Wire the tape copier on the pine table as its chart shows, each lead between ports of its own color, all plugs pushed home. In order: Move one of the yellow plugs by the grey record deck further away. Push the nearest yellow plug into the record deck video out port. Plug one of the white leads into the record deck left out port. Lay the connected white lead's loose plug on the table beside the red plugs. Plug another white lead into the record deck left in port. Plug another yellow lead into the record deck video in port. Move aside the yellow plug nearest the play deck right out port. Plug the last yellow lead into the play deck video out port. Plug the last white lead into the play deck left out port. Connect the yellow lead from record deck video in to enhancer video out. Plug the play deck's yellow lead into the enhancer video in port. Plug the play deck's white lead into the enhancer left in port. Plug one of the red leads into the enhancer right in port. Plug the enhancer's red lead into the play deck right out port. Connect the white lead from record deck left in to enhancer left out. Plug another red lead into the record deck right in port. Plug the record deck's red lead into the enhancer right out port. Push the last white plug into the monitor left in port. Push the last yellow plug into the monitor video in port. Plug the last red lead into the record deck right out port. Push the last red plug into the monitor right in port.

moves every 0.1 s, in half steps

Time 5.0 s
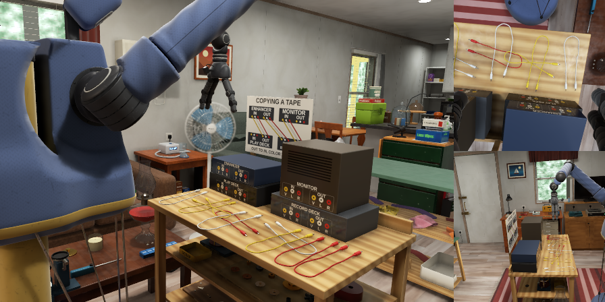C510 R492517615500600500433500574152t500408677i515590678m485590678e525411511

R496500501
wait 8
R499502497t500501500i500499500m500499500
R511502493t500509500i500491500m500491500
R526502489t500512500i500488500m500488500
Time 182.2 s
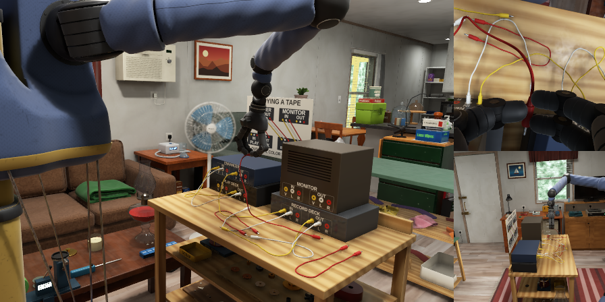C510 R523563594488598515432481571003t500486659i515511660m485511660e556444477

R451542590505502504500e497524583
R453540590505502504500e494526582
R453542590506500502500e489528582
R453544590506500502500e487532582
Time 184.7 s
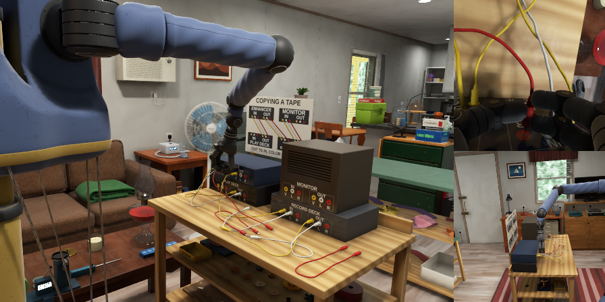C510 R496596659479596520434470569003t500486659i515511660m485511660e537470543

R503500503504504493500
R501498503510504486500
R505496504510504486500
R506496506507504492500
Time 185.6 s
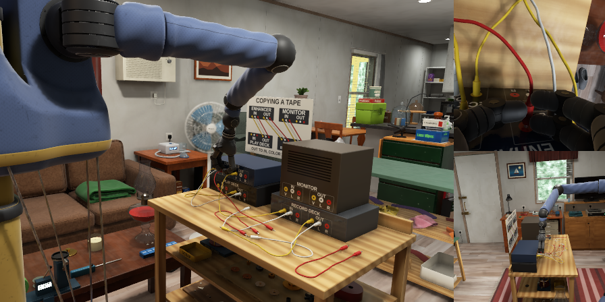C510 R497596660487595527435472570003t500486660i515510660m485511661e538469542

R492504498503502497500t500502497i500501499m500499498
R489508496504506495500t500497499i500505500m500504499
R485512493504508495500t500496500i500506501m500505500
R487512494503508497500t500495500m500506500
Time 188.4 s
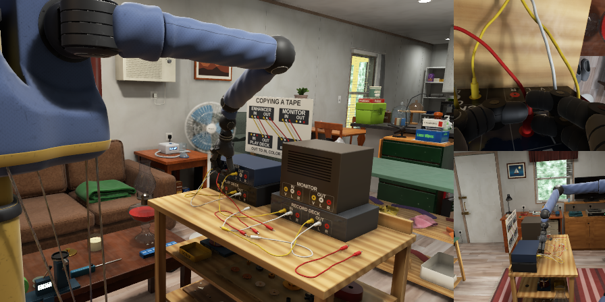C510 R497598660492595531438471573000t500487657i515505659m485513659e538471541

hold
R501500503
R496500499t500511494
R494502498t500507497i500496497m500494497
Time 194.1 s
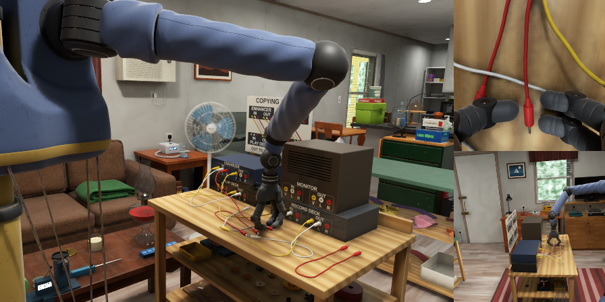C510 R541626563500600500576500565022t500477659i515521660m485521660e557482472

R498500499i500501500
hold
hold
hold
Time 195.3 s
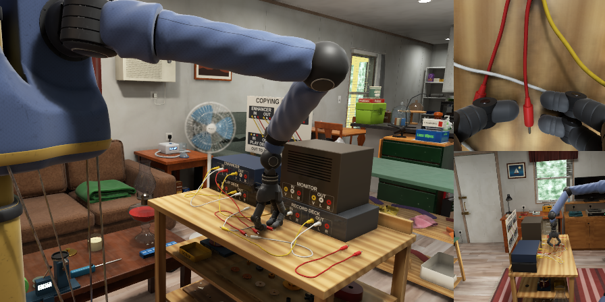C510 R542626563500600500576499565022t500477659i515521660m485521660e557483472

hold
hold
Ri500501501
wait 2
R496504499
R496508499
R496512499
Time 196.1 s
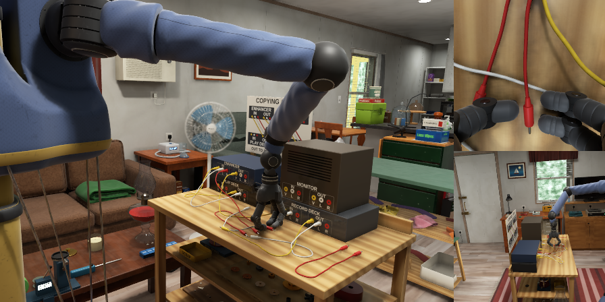C510 R542626563501600500576499565022t500477659i515522660m485521660e557483472

R498500499
R496496499
Ri500500502
hold
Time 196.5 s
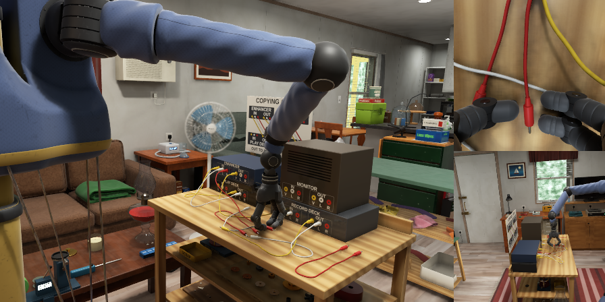C510 R542626562500600500576500565023t500477659i515522660m485521660e557483471

hold
hold
Rt500505500i500494500m500495500
hold
Rt500505500i500494500m500495500
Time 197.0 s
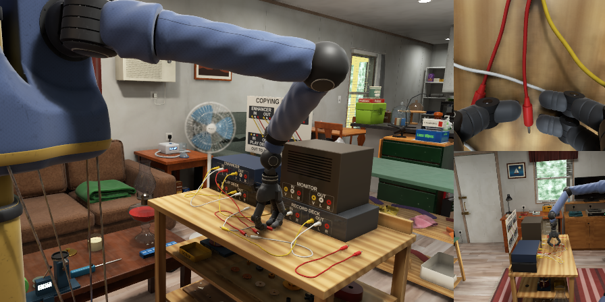C510 R542626563501600500576499565016t500480659i515519661m485518660e557483471

Rt500504500i500499499m500495500
Ri500500499m500495500
Rt500503500m500495500
Rt500501500m500500499
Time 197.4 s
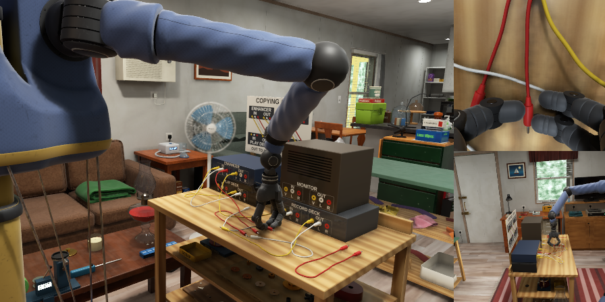C510 R542626563500600500576500565010t500484659i515520661m485513660e557483471

Rt500501499i500497499m500499499
Rt500502498i500495499m500498499
Ri500495498
Ri500497499
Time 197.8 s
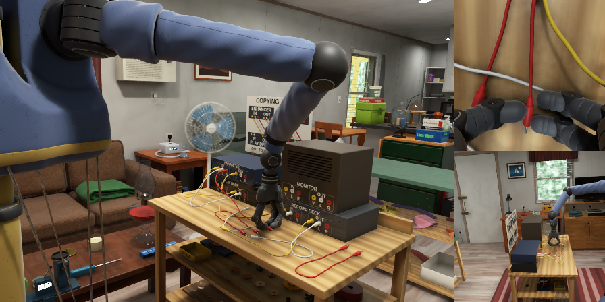C510 R541626562500600500576500565007t500485658i515517660m485512660e557483472

Rt500502499i500498499m500497499
hold
hold
hold
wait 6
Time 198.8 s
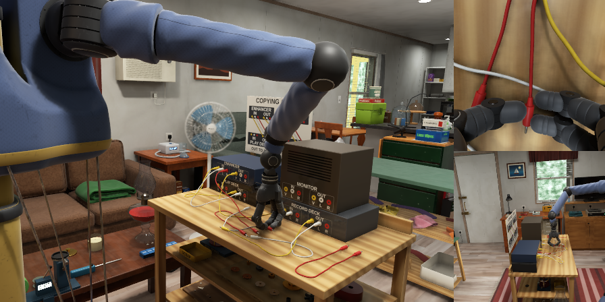C510 R541626562500600500576500565006t500485658i515515659m485512660e557483472

hold
R486500512t500503499i500499500m500496499
R476492524t500504498i500498499m500496498
R474462530500498500500m500495498
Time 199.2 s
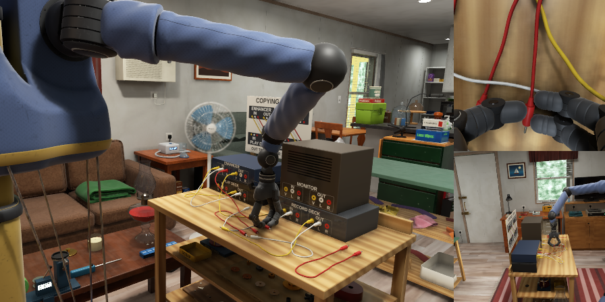C510 R539625566500600500576500566005t500486658i515514658m485512660e557483474

R479430527500496500500i500498500e503464509
R482408526501496498500t500504498e505450504
R484398524501494498500e506448502
R486396525501492498500t500505498i500499500m500494498e503448503
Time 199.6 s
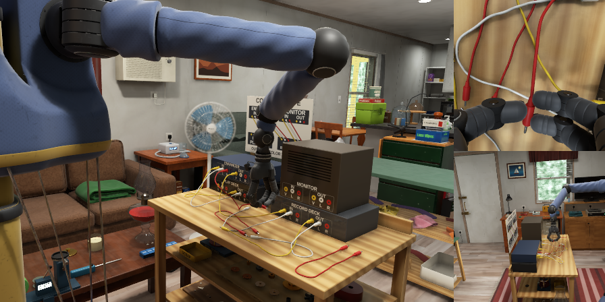C510 R536605571502600501573498569004t500486659i515513659m485512660e557474475

R485398529501488498500e501448509
R480414546502472492500
R468446561505454489500
R464470575508442488500
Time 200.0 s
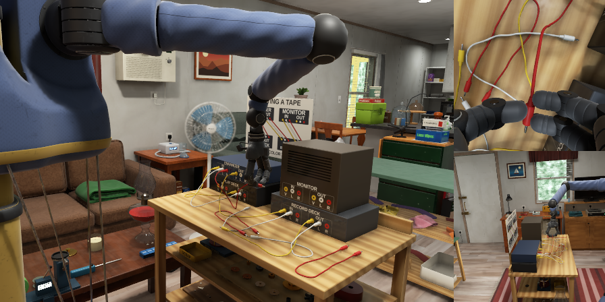C510 R532589580506600505558492581004t500486659i515513659m485512661e558466480

R462492576512438487500e495490542
R464500577516436488500
R464500575518434491500
R466496575519434491500
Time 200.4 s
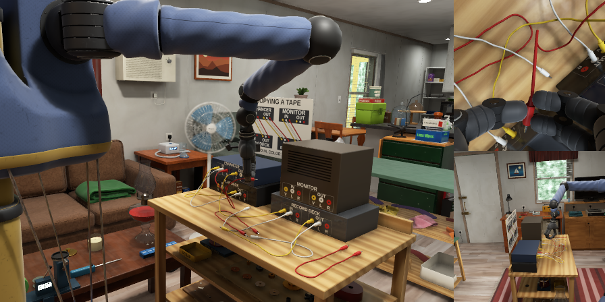C510 R524588599508598521507479598004t500486659i515513659m485512661e557465488

R464502575521436494500e498508506
R466502577520436498500e499508502
R468504578521436500500e499514502
R471522575520440502500e498524506
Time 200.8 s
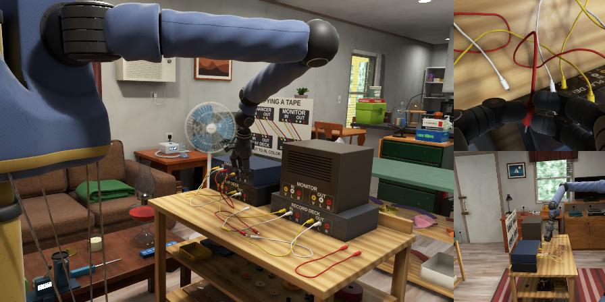C510 R517588614499594534466468589004t500486659i515513659m485512661e556467492

R472554565518448503500
R480574552513464504500e495552524
R489594534510478503500e490552526
R496602526506488502500e486556525
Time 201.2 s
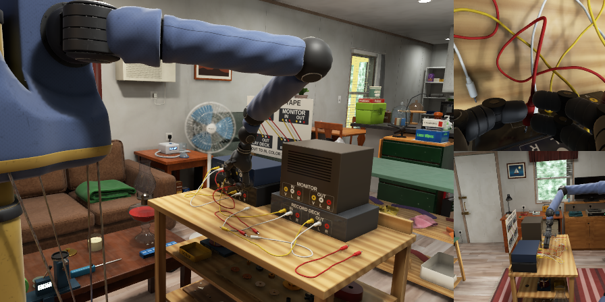C510 R513606627485591539443460571004t500486659i515513659m485512661e555477499

R503594524506492502500e486556525
R512568521
R516544515
R512518508
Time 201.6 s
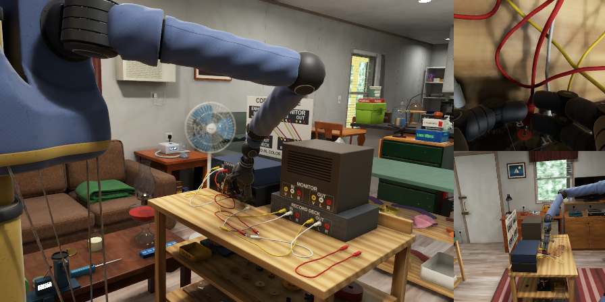C510 R515618631483590540441458569004t500486659i515513659m485512661e552486504

hold
R498500499
Rt500505497m500493496
hold
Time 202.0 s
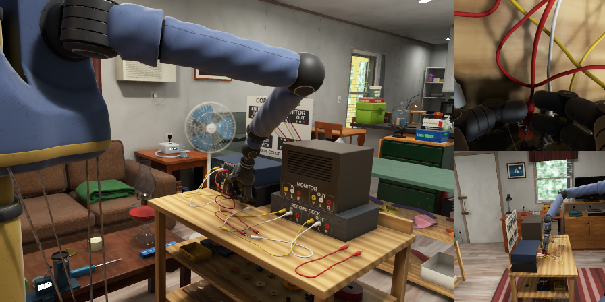C510 R515618631483590541441458569004t500486659i515513659m485512661e552486504

hold
R498502499
R498502499
hold
hold
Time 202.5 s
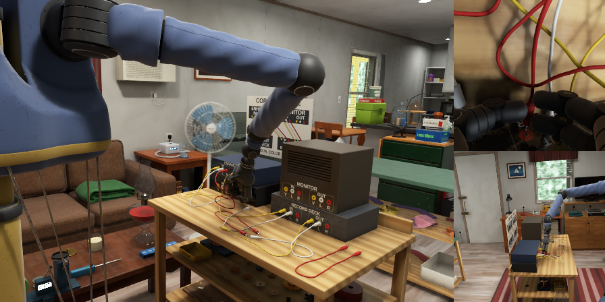C510 R515619631483590541442458569004t500486659i515513659m485512661e552487504

R499500502497494501500t500507495i500498499m500491495
R501500503492484506500i500497499
R503500505492482506500t500508495m500490495
R505500506
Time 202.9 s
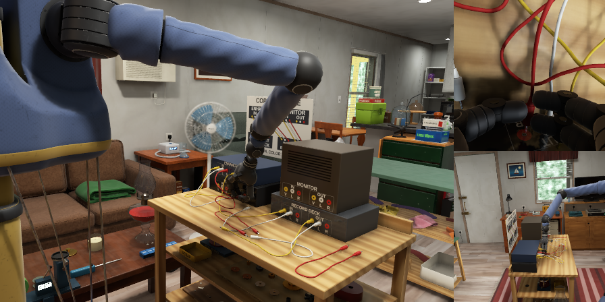C510 R516619632478591536437459566004t500486659i515512659m485512661e551485507

R506500506i500497499
R507496504503500499500
R505496504504502495500
R507498504504504495500
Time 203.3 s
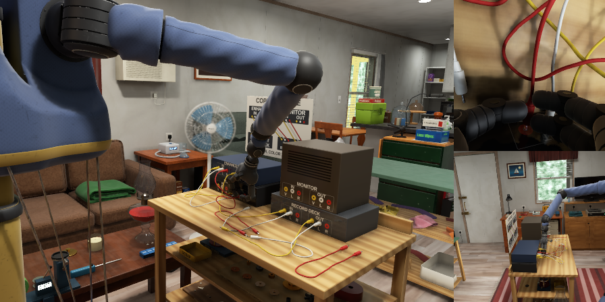C510 R517618632479591537436459565004t500486659i515512659m485512661e551485507

R508498507
R508498507
R503498505501500498500
R501498503t500509495i500496498
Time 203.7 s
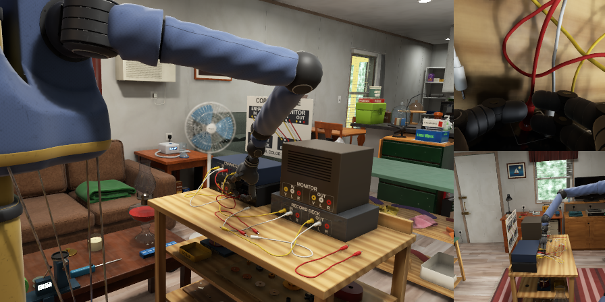C510 R518618633480591537436459565004t500486659i515512659m485512661e551485507

hold
hold
hold
R500498500t500508495m500492495
R496500499t500503497i500500499m500497497
